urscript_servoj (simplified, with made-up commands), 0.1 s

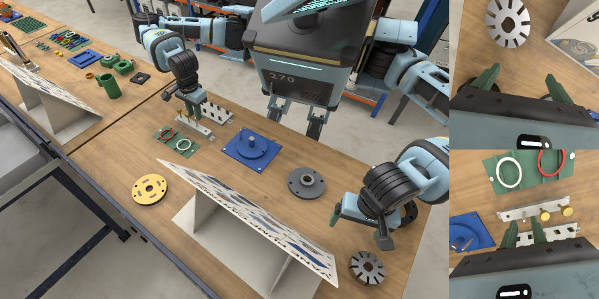R joints 140 69 -101 134 -81 90 -104, 374 -290 906, 0 0 -100, -21 -98 0, 28. L joints 122 49 -88 93 -90 92 -131, 560 296 879, 1 1 -100, 9 -100 -1, 95. Torso joints 340. Base. Camera 907 148 1522, -54 -33 -77, -45 89 -7
right: servoj([2.4361, 1.2111, -1.7637, 2.3437, -1.4192, 1.5693, -1.8082])
right: rq_move(190)
left: servoj([2.1367, 0.8601, -1.5437, 1.6204, -1.5703, 1.6071, -2.2864])
left: rq_move(35)
set_torso([0.340])
set_base([0.000, 0.000, 0.0000])

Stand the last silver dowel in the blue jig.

right: servoj([2.3856, 1.2131, -1.7857, 2.3543, -1.4831, 1.5329, -1.7991])
set_base([0.000, 0.000, -0.0001])
